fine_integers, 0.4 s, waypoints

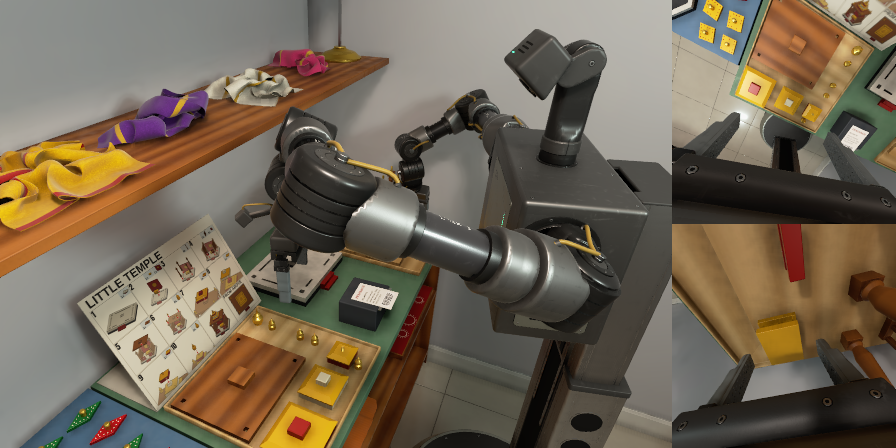R 293 -669 81, -9 -37 -93, 97 -24 0, 82. L 506 149 355, 0 0 -100, 0 -100 0, 110. Base. Camera 295 819 884, 16 -84 -51, -98 -19 0
29280,-66934,8052,22634,17659,-4424,8200,50623,14901,35453,31413,-4,-8,11000,0,0,0

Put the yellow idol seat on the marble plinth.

28739,-68326,3774,22639,17647,-4410,8200,50602,14872,35459,31415,-6,-5,11000,12,0,0
